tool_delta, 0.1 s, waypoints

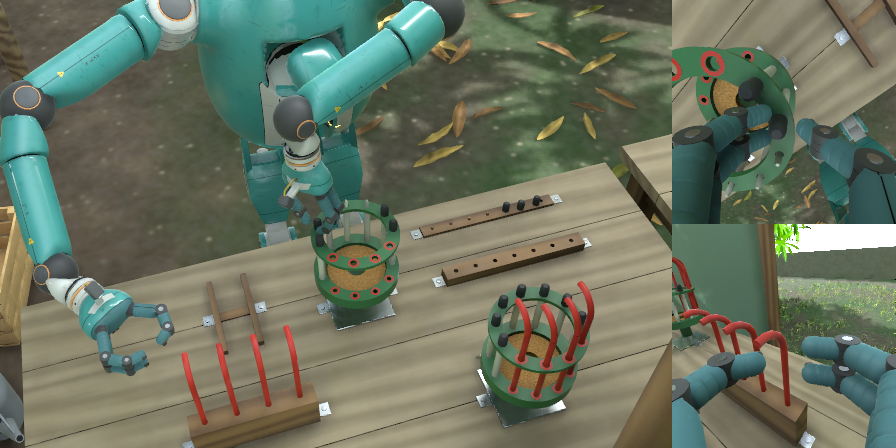R -321 1045 642, 79 9 -61, -61 0 -79, 26, tips 0 -22 130, 12 21 130, -12 21 130. L -77 1048 911, 7 100 -4, -87 8 49, 20, tips 0 19 146, 12 -18 147, -12 -18 147. Base. Camera 1273, -3 76 65, 100 4 0

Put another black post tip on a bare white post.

R500500500500500500499t500500500i500500500m500500500 L500500500500500500504t500501500i500499500m500498500 B500500500
